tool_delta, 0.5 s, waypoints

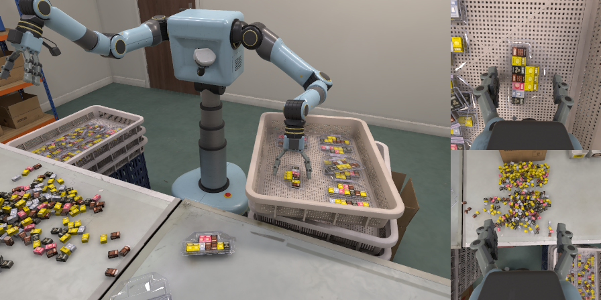R -625 287 864, -24 81 -54, -91 0 41, 104. L 227 628 841, -2 94 -34, -98 5 19, 95. Camera 674, 0 53 85, 100 1 0

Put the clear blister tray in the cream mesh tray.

L505499483
